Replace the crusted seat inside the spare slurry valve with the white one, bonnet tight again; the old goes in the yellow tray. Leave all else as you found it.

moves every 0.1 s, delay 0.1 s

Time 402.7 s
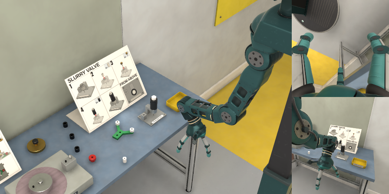C540 R567869601500600500424500565148t500416653i573542653m427542653e597784571

hold
R498493503504505506500
R494482508509512516500
R492470513511518522500
R490461517508521523500
R487456520504524524500
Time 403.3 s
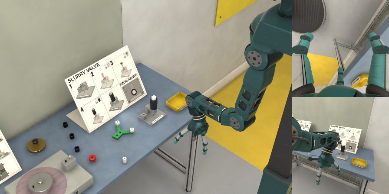C540 R564860606479597513439477576148t500416653i573542653m427542653e606786564

R484454523501526525500
R483451525499527525500
R483449527497527524500
R483447527494528522500
R483446528490528518500
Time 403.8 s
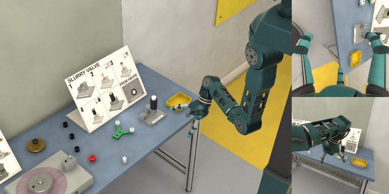C540 R555835618451582529493463593148t500416653i573542653m427542653e611787559

R482446528487528513500
R482448528486529509500
R483451527487528506500
R485454525488527503500
R487458522489525500500
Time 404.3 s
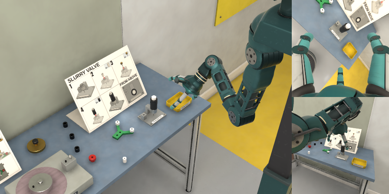C540 R546808632453581536545486588148t500416653i573542653m427542653e607786569

R488463519491522499500
R491472514493517498500
R495483509495510497500
R498492505496505497500
hold
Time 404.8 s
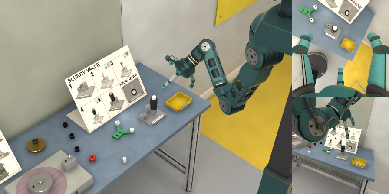C540 R542794640469588537569495572148t500416653i573542653m427542653e598781584

R500499500499501499500
hold
hold
hold
B504500501
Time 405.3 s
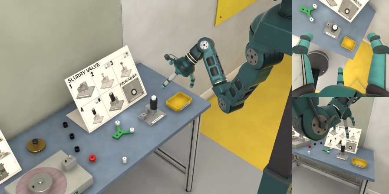C540 R542793640470588536570495571148t500416653i573542653m427542653e597781585

B517500502
B533500505
B546500506
B549500507
B543500507
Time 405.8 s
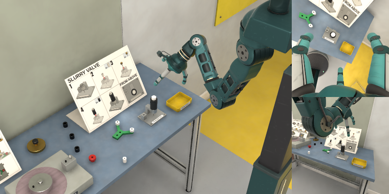C540 R531793647469588536569495572148t500416653i573542653m427542653e588781592

B529500506
hold
hold
hold
hold
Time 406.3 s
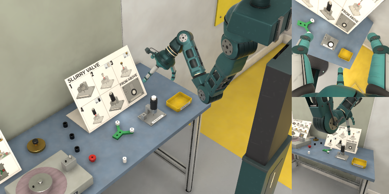C540 R522793653469588535568495573148t500416653i573542653m427542653e578781599

hold
R495503504
hold
hold
hold
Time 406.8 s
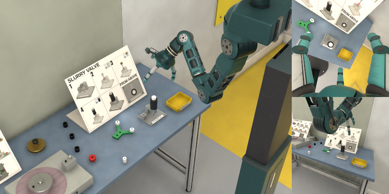C540 R521794653469588535568495573148t500416653i573542653m427542653e578781599

hold
R498508500497511498500t500501500i499500500m501500500
R495517500493524495500t500507500i494497500m506497500
R493526498487538494500t500512500i490494500m510494500
R493531497484548494500t500511500i490494500m510494500
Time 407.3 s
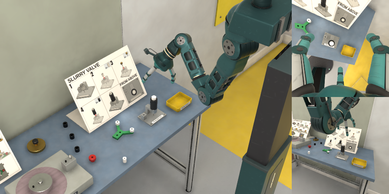C540 R521798653480592535582496557142t500421653i569540653m431540653e577781598

R494535497481553497500t500508500i491495500m509495500
R494536498481555500500t500505500i491495500m509495500
R495536499482554504500t500505500i491495500m509495500
R495535499485550506500t500506500i491495500m509495500
R497530499491536506500t500507500i491495500m509495500
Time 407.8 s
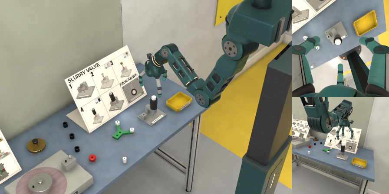C540 R519816651503600507595499468110t500434653i554531653m446531653e574781595

R499522499496523504500t500508500i490494500m510494500
R500512499499511502500t500508500i490494500m510494500
R500505500500504500500t500508500i490494500m510494500
Rt500508500i490494500m510494500
Rt500508500i489494500m511494500
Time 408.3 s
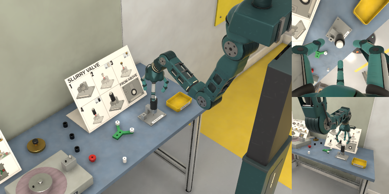C540 R518824650500600500581500441080t500446653i539523653m461523653e575782593

R500500500t500510500i495497500m505497500
Rt500512500i495497500m505497500
R501500499t500512500
Rt500503499i493496498m507496498
Rt500513496i481489493m519489493
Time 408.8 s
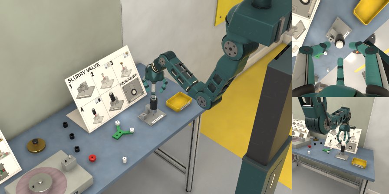C540 R518824650500600500581500441053t500463653i529517653m471517653e575782593

R500502501t500506500i499499500m501499500
R499510502500501500500t500507499i495497499m505497499
R498520502500502501500t500499502i508505503m492505503
R498529501
R499532501500501500500t500498501
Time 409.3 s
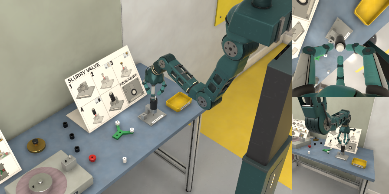C540 R517829651500600500580500440040t500470652i524514651m476514651e575782592

R500528501
R500521500
R500511500
R500504500
R500500500
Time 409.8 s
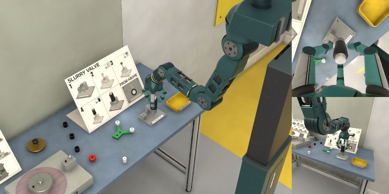C540 R517840651500600500580500440046t500468653i527516652m473516652e576783592

Rt500503500i498499500m502499500
Rt500505500i496498500m504498500
Rt500505500
Rt500505500i496498500m504498500
Rt500505500i496498500m504498500
Rt500505500i496498500m504498500
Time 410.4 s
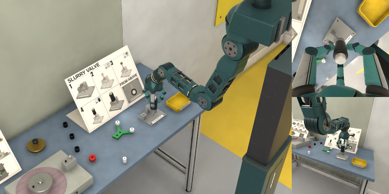C540 R517840651500600500580500440037t500474653i523514652m477514652e576783592

Rt500500499i500500499m504498500
Rt500507497i491495496m508495496
Rt500520491i477487487m522487487
Rt500525488i471483483m527484483
Ri473484484
Rt500523489
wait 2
R499499500500487500500
R498499501500473500500
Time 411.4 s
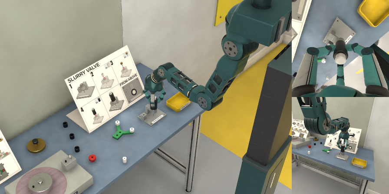C540 R517840651500600500580500441030t500477652i521512652m480512652e576783592

R499499500500457500500t500524487i472483482m528484482
R499499500500446500500t500527486i468481479m531482479
R499499500499440500500t500529483i465480475m534480475
R499499500499439500500t500530482i464479473m535480473
R499499500500440501500
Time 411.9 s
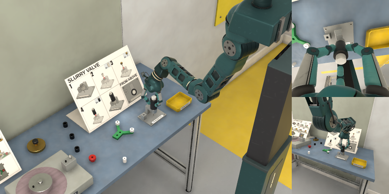C540 R517840651501600500598499521030t500478652i521512652m480511652e573780600

R499499500500440501500
R499499500500440500500
R499499500500440499500
R500499500500439499500
R500499500500440499500
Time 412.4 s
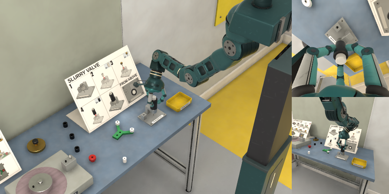C540 R517840651499600501530500595030t500478652i521512651m480511651e563769615

R500499500500440499500
R500499500500440499500
R500499500500439499500
R500499500501439499500
R500499500501439499500
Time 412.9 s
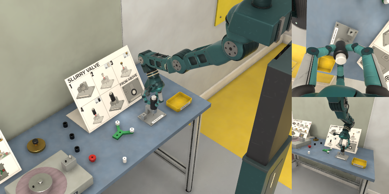C540 R518840651499600499432500573030t500477652i521512651m480511651e549756621

R500499500501440499500
R500499500502440499500
R500499500502439500500
R500499501502439500500
R499499501501440500500
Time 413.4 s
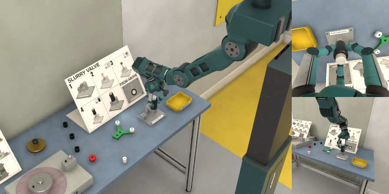C540 R517840652499600499403499476030t500477652i521512652m480511651e550765609

R499499501502440500500
R499499501502439500500
R499499501502439501500
R499499500501439501500
R499499500501440501500
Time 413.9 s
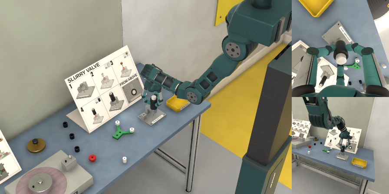C540 R517840652500600499473499404030t500477652i521512652m480511651e563778596

R499499500501442501500t500523488i471483482m528484482
R499499501501451501500t500508497i489494496m510494496
R499499501501463501500t500499500i500500501m499500500
R499499501501479501500t500499500i501500500
R499499501500494500500t500498499i501500499m499500499
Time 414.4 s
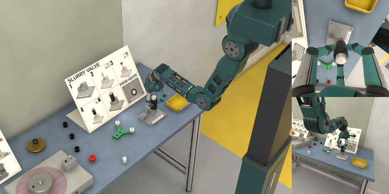C540 R517840651500600500554500416034t500476652i523513653m479512652e574782591

R500500501500511500500t500498500i501500499m499501500
R501501500500526500500t500497500i502501499m498501500
R502501499499542500500m498501499
R501501499499554499500
R500500500500559499500t500498500m498501500
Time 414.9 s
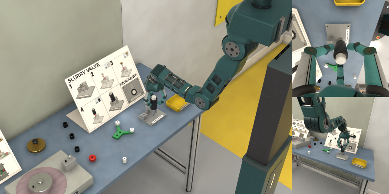C540 R517840652499600499517499401040t500473652i525515652m476514651e572782591

R500500500500560499500
R500500501500560499500
R500500501500560499500t500499501i500500501m499501501
R500500500500560499500
R501500499499560499500
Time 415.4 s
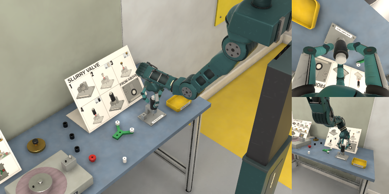C540 R517840652499600500422499437043t500470652i526515652m474515652e558774600

R501499499499560500500
R501499500499560500500
R500500500499560500500
R501500500499560500500
R501499500499560500500
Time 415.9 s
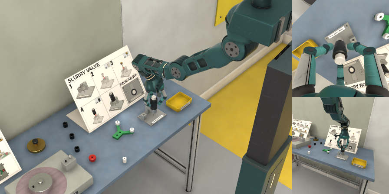C540 R517840651499600501407499537043t500470653i526515653m474515653e547760614

R501499500499560500500
R500499500499560500500
R500501499499560501500
R500501500500560501500
R501501500500560501500
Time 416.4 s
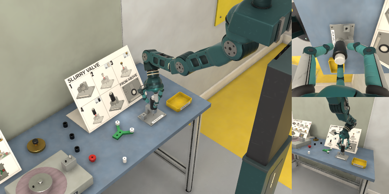C540 R517840651500600500486500599043t500470653i526515653m474515653e552759621

R500500500500560501500
R500500499500560501500
R500501499500560501500
R500501500500560501500
R500500500501560500500
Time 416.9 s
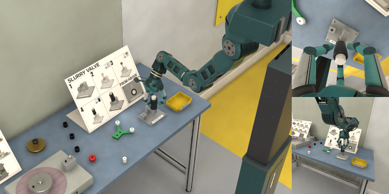C540 R517840651500600499580500560043t500470653i526515653m474515653e567774610

R500500500501560500500
R500501500501559500500
R500501500501558500500t500504500i497498500m503499500
R499500500501549500500t500506500i495497500m504497500
R499500501502537501500t500506500m504497500
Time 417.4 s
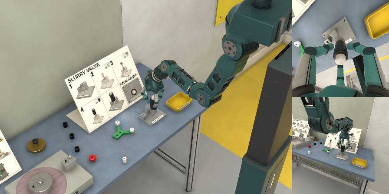C540 R517840651500600499593499462040t500472653i524514653m475514653e575782595

R500500501502521500500t500506500i498499500m505497500
R500500500501508500500t500506500i499500500m502499500
Rt500506498i491495497m507496497
Rt500515492i478488489m520489490
Rt500522487i469482481m529484482
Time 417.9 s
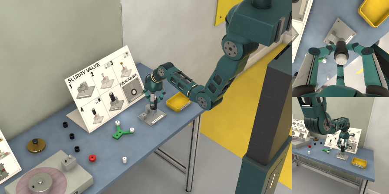C540 R517840652499600500580501439032t500478653i523513653m478513653e576783592

Rt500522488
R500499499500493500500
R500499499500481500500t500522488i469483480m529483481
R500499499500466499500t500524487i468482479m531483480
R500499499500452499500t500525486i466481477m532482478
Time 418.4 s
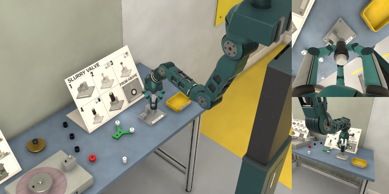C540 R517840652500600500589500454030t500479652i522512653m479512652e576782593

R501500499500443500500t500522488i469483480m529484482
R501499499499440501500t500525486i466481477m532482479
R501499500499440500500t500528484i463479473m535480475
R501499500499440500500t500529483i462478471m537480473
R501499500500440500500
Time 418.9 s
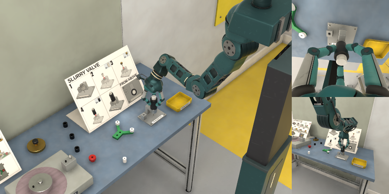C540 R517840651500600500586500550030t500479652i521512652m479512652e571777604

R501499501500440500500
R501499501500440500500m537480473
R501499501500440499500
R501499502500440499500
R500499502500440499500
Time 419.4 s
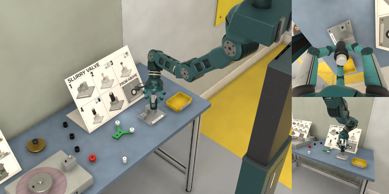C540 R517840651499600500499500600030t500480652i521512652m479512652e558765618

R500499502501440500500
R500499502501439500500
R499499502501439499500
R499499502501440499500
R498499502502440500500i462479472m537480473
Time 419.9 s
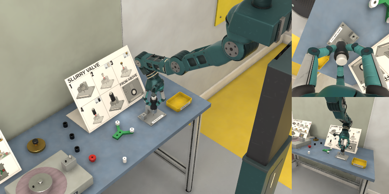C540 R518840651500600499412500548030t500479652i521512652m479512652e547756619

R498499502502439501500i462479472m537480473
R498499502502439500500i462479472m537480473
R498499501502439500500i462479472m537480473
R497499501502439500500i462479472m537480473
R497499501501439501500i462479472m537480473
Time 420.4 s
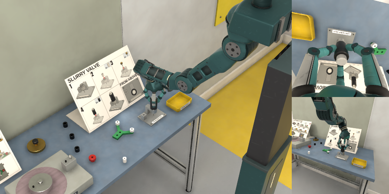C540 R518840652500600499415499447030t500479652i521512652m479512652e553770604

R497499500501439501500i462479472m537480473
R498499500502439501500i462479471m537480473
R498499499502440501500i462479472m537480473
R498499499501440501500i462479472m537480473
R498499499501445501500t500515493i478488489m521489490
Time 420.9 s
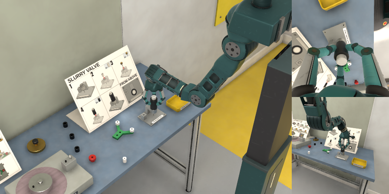C540 R517840652501600499504499400030t500479652i521512652m479512652e567780593

R499499499501455502500t500501500i499500500m501500500
R499499499501470502500t500499500i501500500m499500500
R499499499501486501500t500499500i501500500m499501500
R500500499501503501500t500499499i501500499m499501499
R500500499500519501500t500498499i501501499m498501499
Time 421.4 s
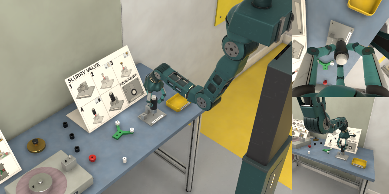C540 R517840652500600500557500418035t500476652i524514653m477513652e574782591

R501500499500535500500t500494500i503502499m496502500
R500500500500549500500t500493500m497502501
R500500501500556500500t500496500i501501500
R499499501500559500500t500499500
R499499501500560499500
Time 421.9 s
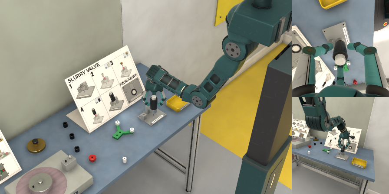C540 R518840651499600499486499401044t500469652i526515652m474515653e568781593

R499499501500560499500
R499500501500560499500
R500500500500560500500
R500499500500560500500
R500499500499560500500
